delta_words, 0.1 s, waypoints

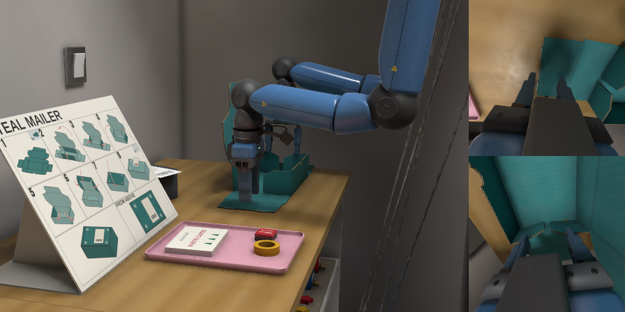R 139 323 1672, -1 100 1, -96 -1 29, 70. L 35 361 1335, 3 100 7, 32 -8 94, 43. Camera 401, 0 20 98, 100 0 0

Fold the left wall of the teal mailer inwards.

R left 2 down 14 away 1 ccw 1 open 1 L left 4 down 28 near 2 tipnear 1 ccw 2
